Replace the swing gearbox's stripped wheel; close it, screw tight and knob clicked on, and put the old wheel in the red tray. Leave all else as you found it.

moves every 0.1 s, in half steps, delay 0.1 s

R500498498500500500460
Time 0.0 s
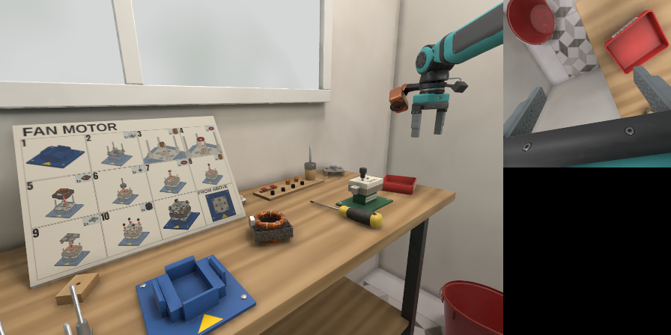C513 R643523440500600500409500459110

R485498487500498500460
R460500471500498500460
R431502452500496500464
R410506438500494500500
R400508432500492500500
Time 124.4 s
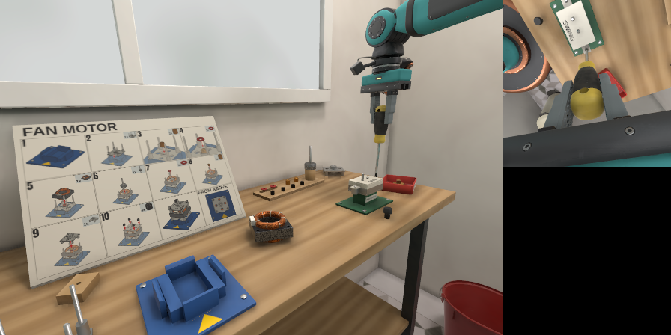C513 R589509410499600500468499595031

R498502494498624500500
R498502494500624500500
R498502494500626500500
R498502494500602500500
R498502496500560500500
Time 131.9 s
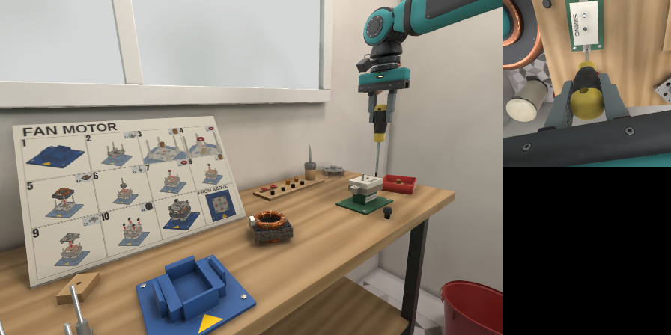C513 R588509410501600500424501566031

R496498500500370502500
R496496498500370500500
R496498498500372500500
R496498498500372500500
R496498496500372502500
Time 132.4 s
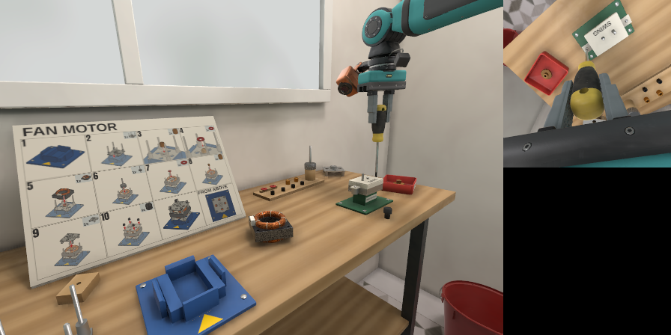C513 R587509410500600500405500469031

R498496494500370500500
R498496494500372500500
R498498494500372500500
R500498494498372500500
R500498494498370500500
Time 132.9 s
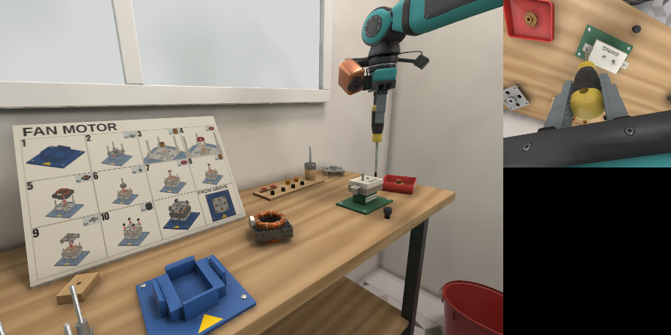C513 R586509410500600501478501403031

R502498494498370500500
R502498494500376500500
R502502494500414500500
R502506496500462500500
R500508500500530500500
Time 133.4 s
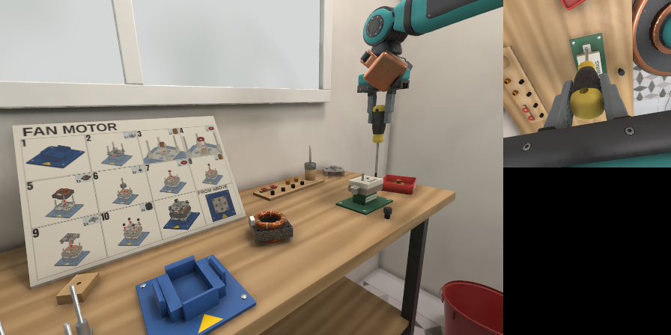C513 R587509409500600500561500421031

R500504502498584500500
R498502502498618500500
R500502504498628500500
R502502502500630500500
R502502502500630500500
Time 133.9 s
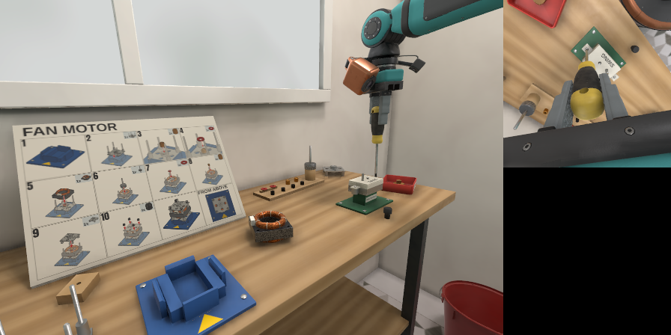C513 R586510410500600500495500400031

R504502500500630500500
R504502500500630500500
R504502500500632500500
R504502500500632498500
R506502498500630500500
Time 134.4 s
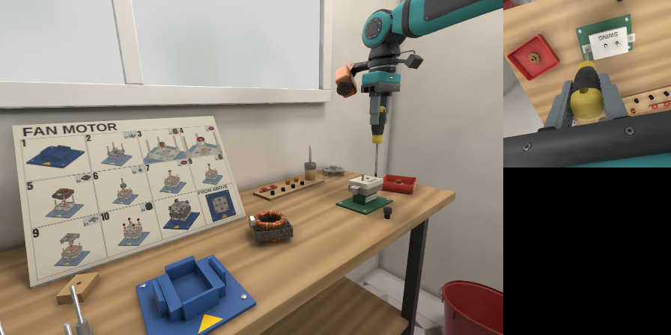C513 R587510410500600500412500453031

R506502498500630500500
R506502496500630500500
R504502496500632498500
R504502494500630498500
R504502494500630498500
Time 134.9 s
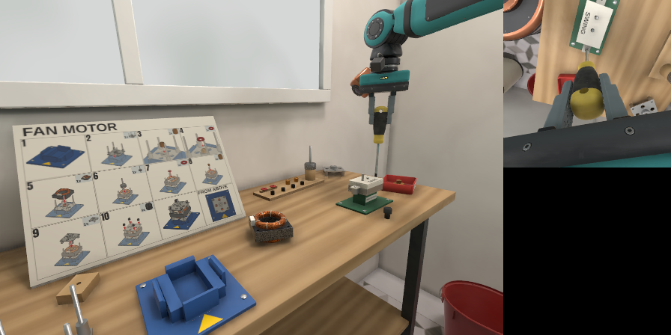C513 R588510410500600500415500552031

R502502494500630500500
R502502494498632500500
R500502494498632498500
R500502494498630500500
R498502492498630498500
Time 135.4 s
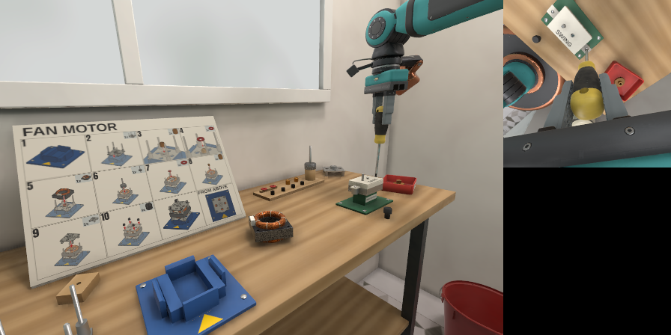C513 R589510409500600500501500600031

R498502492500630500500
R498502494500628500500
R498502496498594500500
R500502498498550500500
R500502498
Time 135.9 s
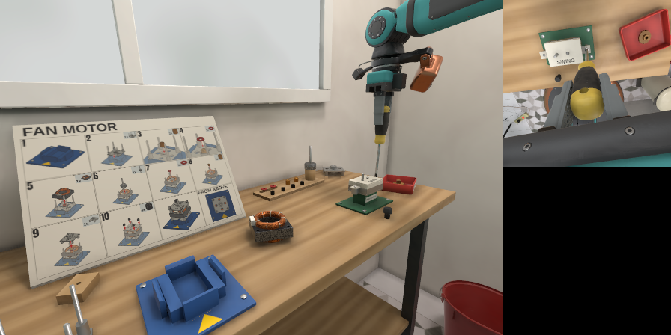C513 R588510409500600500579500561031

hold
hold
R500496498
R500492498500492500500
R502490498500454500500
R504492500500410500500
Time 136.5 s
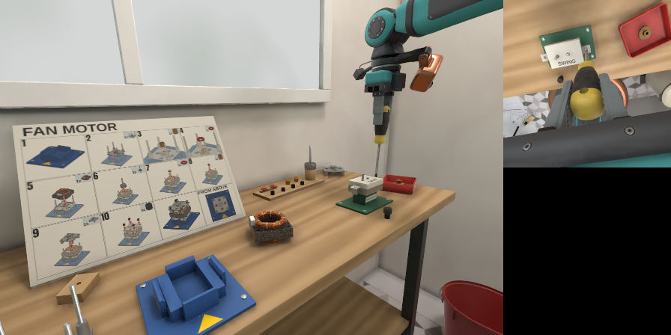C513 R588509409500600500580500560031

R504496502500382500500
R502498502500374500500
R502498502502372500500
R500498502502372500500
R500498502502372500500
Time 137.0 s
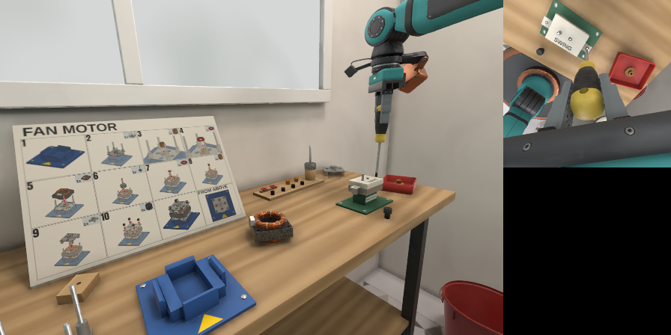C513 R588509409500600499507501600031

R498498502500370500500
R498496502500370500500
R498496502500370502500
R498498502500372502500
R498498500500372502500
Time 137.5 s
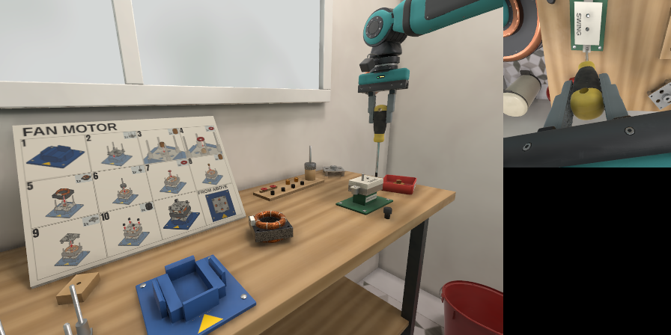C513 R588509410501600500418501557031

R496498498500372500500
R496496498500372500500
R496496496500372500500
R496498496500370502500
R498498496500370502500
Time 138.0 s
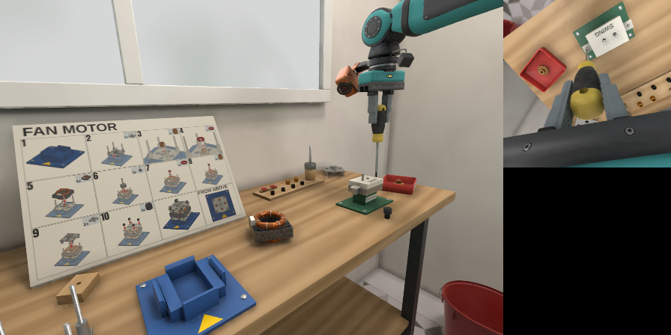C513 R587509410501600500409501459031

R498498496500372500500
R500498494500372500500
R500498494498372500500
R500498494498370500500
R500498494500370500500
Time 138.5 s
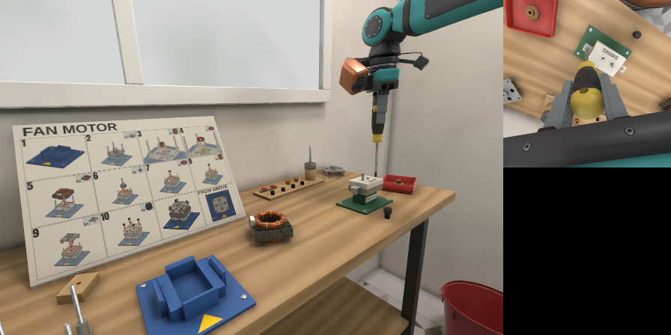C513 R586509409500600500488500401031

R502498494500376500500
R502502494500414500500
R502506496500462498500
R500506500500530498500
R500502502500584500500
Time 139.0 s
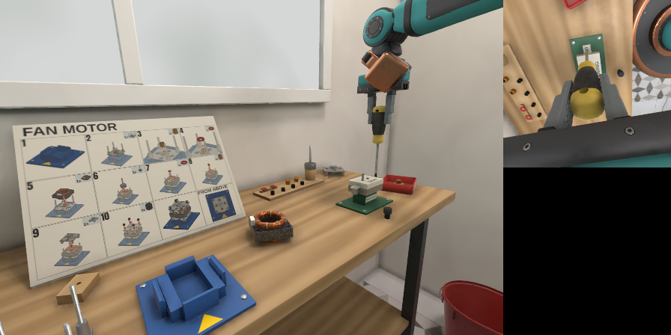C513 R587510409500600500562500422031

R500502504498618500500
R500502502500628500500
R502502502500630500500
R502502502500632500500
R504502502500632500500
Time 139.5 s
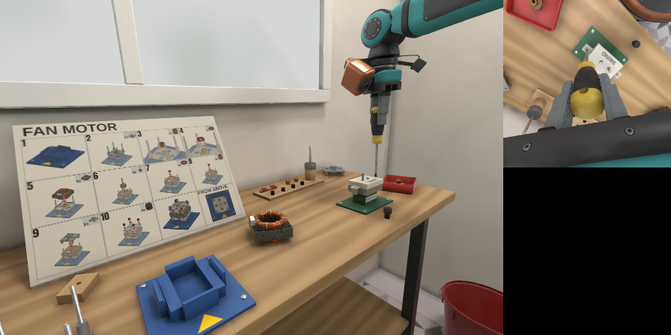C513 R586510410500600500485500401031

R504502500500632500500
R504502500500630500500
R506502498500630500500
R504502498500630498500
R506502496500632498500
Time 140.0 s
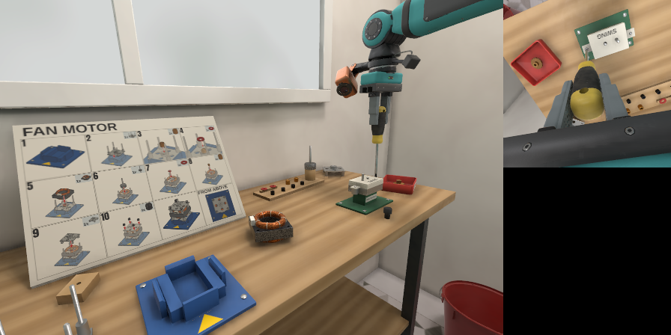C513 R587510410500600500407500462031

R504502496500632498500
R506502496500632500500
R504502496500630500500
R504502494500630500500
R502502494498630498500
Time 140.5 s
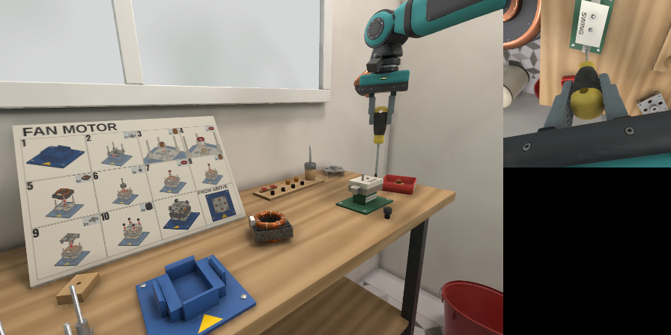C513 R588510410499600500420499560031

R502502494498632498500
R500502494498632498500
R500502492500632500500
R498502492500630500500
R498502494500630500500
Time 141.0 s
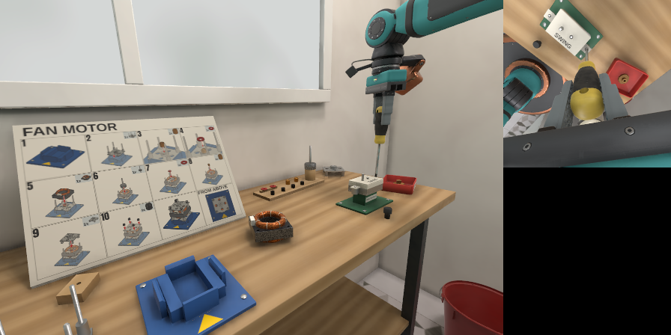C513 R588510409500600500511500599031

R498502496498628500500
R498502496498594500500
R500502496500550500500
hold
R500502498
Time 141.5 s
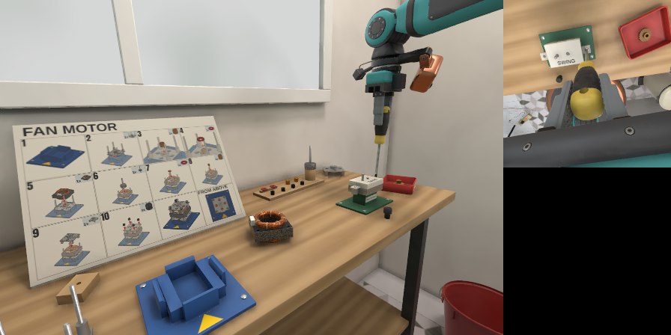C513 R588510408500600500580500560031

hold
hold
R502498498
R502492498500498500500
R502490498500464500500
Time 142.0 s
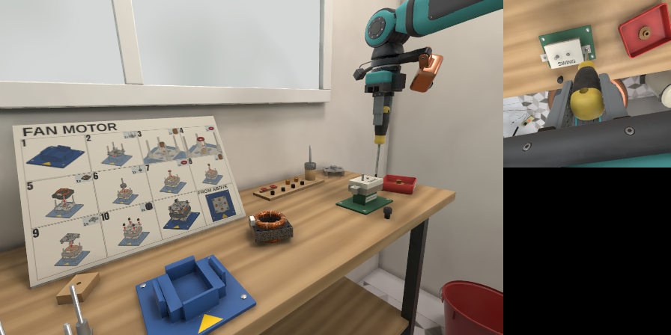C513 R588510408500600500580500559031

R502492500500420500500
R502496502500386500500
R504498504500374500500
R502496502500370500500
R502496502502370500500
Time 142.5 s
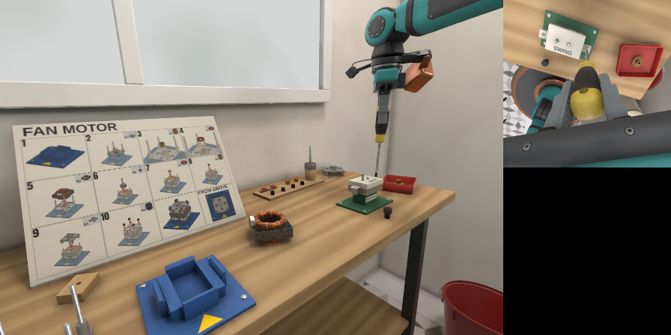C513 R588509409500600499532501595031

R500498502502372500500
R500498502502372500500
R498498502500372500500
R498498502500370500500
R496498502500370502500
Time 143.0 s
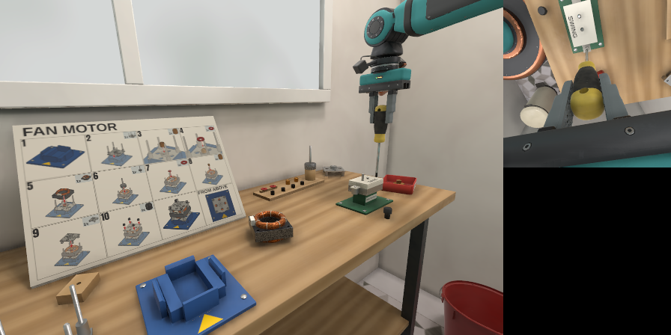C513 R588509410501600500435500576031

R496498500500372502500
R496496498500372502500
R496496498500372500500
R496496498500370500500
R496498496500372500500
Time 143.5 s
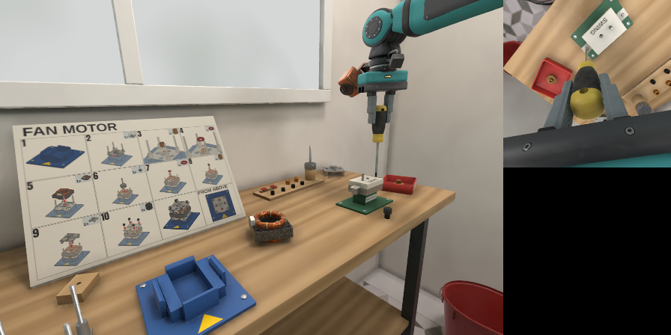C513 R587509410500600500401500483031

R498498496500372500500
R498498494500372500500
R498498494498370500500
R500498494498370500500
R500498494498372500500
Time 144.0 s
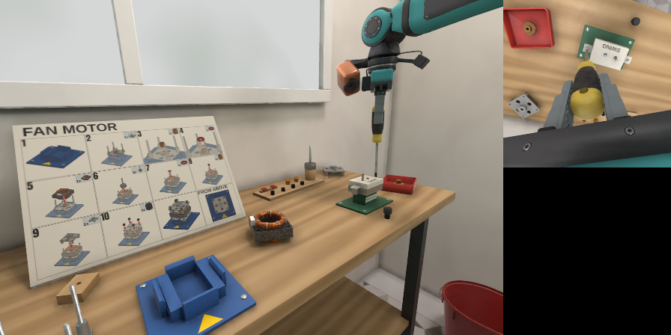C513 R586509410500600501464501407031

R502498494500372500500
R502498492500372500500
R502500494500404500500
R502506496498450500500
R500506500498518500500
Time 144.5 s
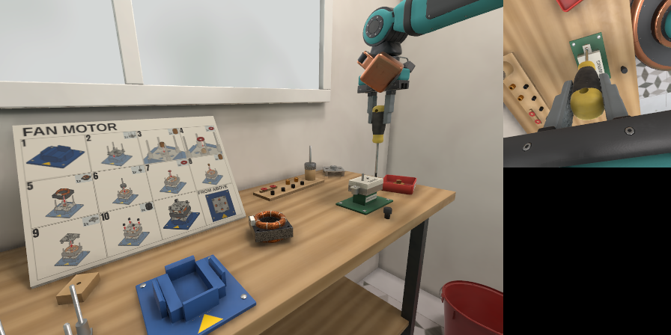C513 R587509409500600500558501418031

R500504502500574500500
R500502502500612500500
R500502502500628500500
R502502502500632500500
R502502502500632500500
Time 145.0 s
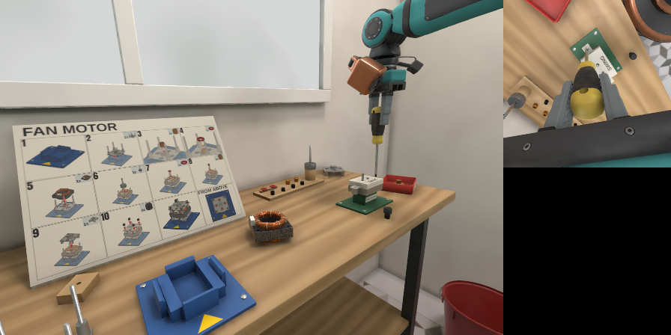C513 R586510409500600500509500400031

R504502502500630500500
R504502502500630500500
R504502500500630500500
R504502500500632498500
R504502498500632498500
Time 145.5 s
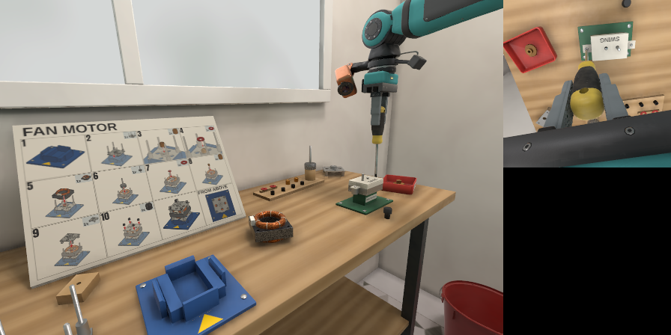C513 R587510410500600500420500441031

R506502498500632500500
R506502496500630500500
R506502496500630500500
R504502496498630498500
R504502494498632498500
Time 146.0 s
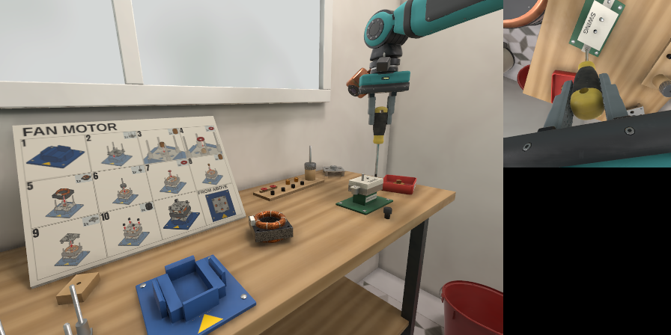C513 R588510410499600500408499539031

R502502494500632498500
R502502492500632498500
R502502494500630500500
R500502494498630500500
R500502494498630500500
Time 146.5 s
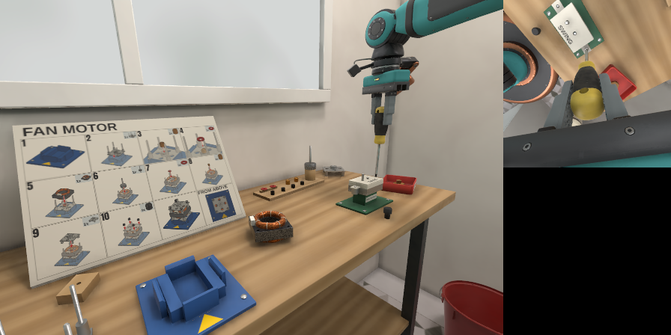C513 R589510409500600500486500599031

R498502494498632500500
R498502494500630500500
R496502494500602500500
R498502496500558500500
hold
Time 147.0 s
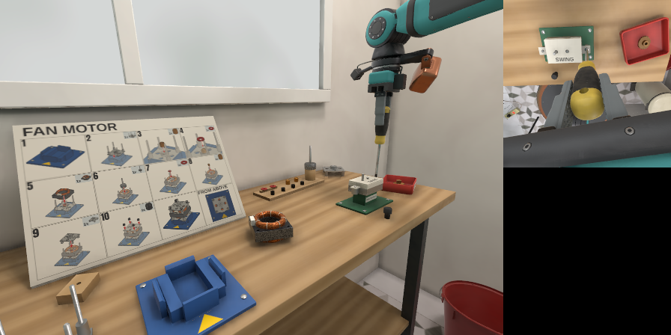C513 R588510408500600500575500566031

hold
hold
R500496498
R500492498500494500500
R502490500500456500500
R504492500500414500500
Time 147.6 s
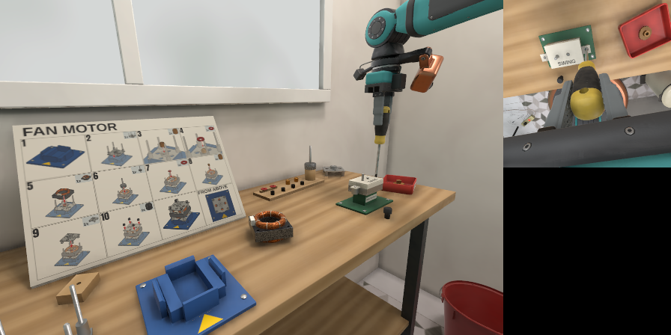C513 R588510409500600500580500560031

R504496502500386500500
R502498502500378500500
R502498502502376500500
R500498502502376500500
R500496502502376500500
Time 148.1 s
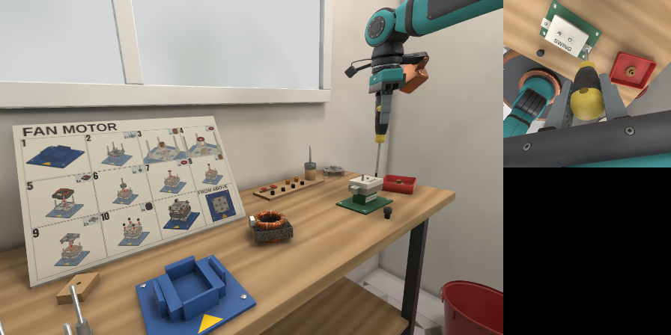C513 R589509409500600499510501600031

R498496502500374500500
R498498502500374500500
R498498502500376500500
R498498502500376502500
R498498500500376502500
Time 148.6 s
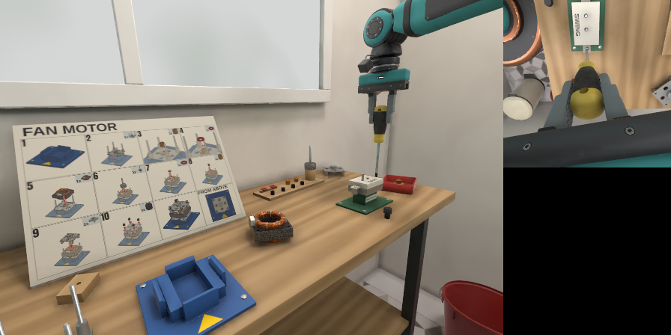C513 R588509410501600500422501562031

R496498500500376502500
R496498498500376500500
R496496498500374500500
R498498496500382500500
R498502496500420502500
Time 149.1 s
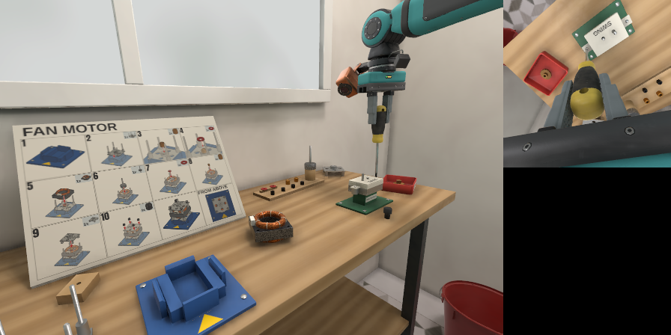C513 R587509410501600500405501468031

R500508496500468502500
R502506498500532502500
R504502500500580500500
R504502500498608500500
R504502500498616500500
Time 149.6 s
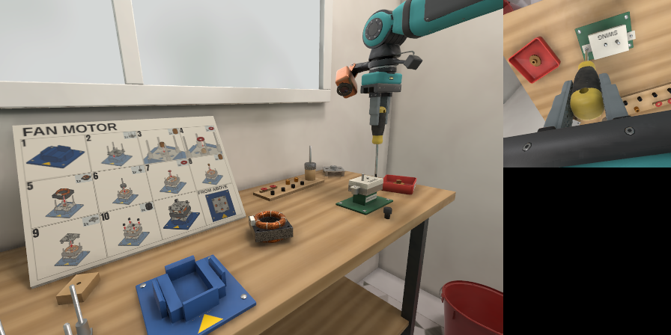C513 R587510410500600500410500456031

R504502498500616500500
R504502496500618500500
R504502496500618500500
R504502496500618500500
R502502494500618500500
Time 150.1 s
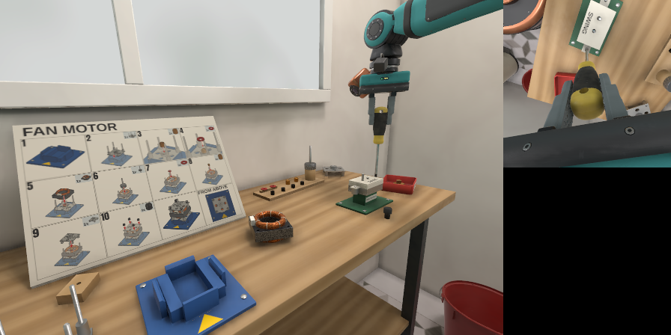C513 R588510410499600500410499544031

R502502494500618500500
R502502494498618500500
R502502494498616500500
R500502494498608500500
R500502494498596500500
